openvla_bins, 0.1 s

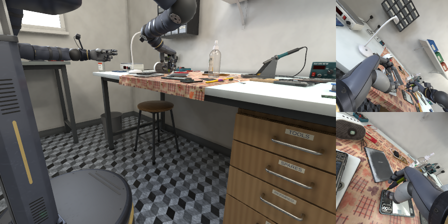R 3 -251 967, 13 90 42, 78 -35 51, 23, tips 15 28 124, 24 66 125, 6 66 125, -10 40 66, -22 39 59. L -338 -366 1042, 95 9 -31, -33 28 -90, 35, tips 15 -22 124, 24 -72 125, 6 -72 125, -10 -40 66, -22 -39 59. Base. Camera 856, 0 -96 -29

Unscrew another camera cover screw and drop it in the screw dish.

128 128 129 129 154 136 61 128 128 128 128 128 128 128 128 128 128 128 128 128 128 128 128 128 128 128 128 128 92 128 128 128 128 128 128 128 128 128 128 128 128 128 128 128 128 128 128
